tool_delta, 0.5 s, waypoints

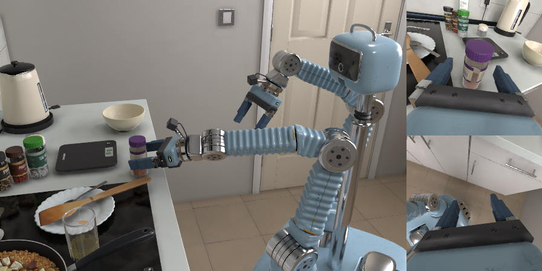R 137 529 1147, -50 85 -16, -62 -22 75, 72. L -181 564 1017, -94 26 21, 22 0 98, 94. Camera 1524, 0 44 90, 100 0 0

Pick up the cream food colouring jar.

R500500500 L500500507500500500460
